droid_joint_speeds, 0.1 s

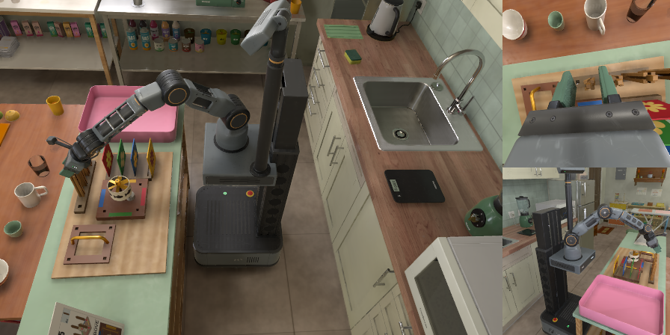R joints -26 43 76 146 -27 49, 675 248 205, 64 3 -77, 5 -100 0, 40. Torso joints 516. Base. Camera 106 1133 1336, -8 -62 -78, -100 4 7

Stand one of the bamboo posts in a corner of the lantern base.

[0.00, -0.01, 0.02, -0.01, 0.01, 0.01, 0.58, 0.000, 0.000, 0.000, 0.00]
